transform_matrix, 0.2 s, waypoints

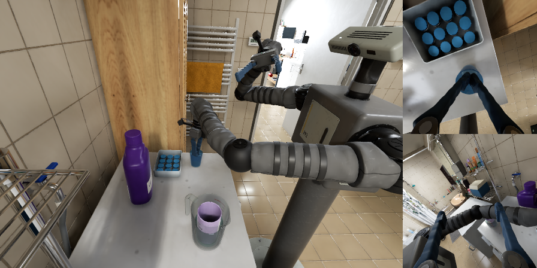R 342 -54 499, 35 91 -21, 84 -41 -37, 124. L 548 -141 69, 7 -3 -100, -39 -92 0, 0. Camera 499 613 627, 3 -86 -50, -100 -6 5
right matrix: 0.419 0.837 0.352 0.342 0.042 -0.406 0.913 -0.054 0.907 -0.368 -0.206 0.499; gripper: 0.124
left matrix: 0.916 -0.395 0.066 0.548 -0.394 -0.919 -0.028 -0.141 0.072 0.000 -0.997 0.069; gripper: 0.000

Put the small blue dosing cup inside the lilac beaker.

left matrix: 0.917 -0.395 0.065 0.548 -0.394 -0.919 -0.028 -0.141 0.070 0.000 -0.998 0.070; gripper: 0.023
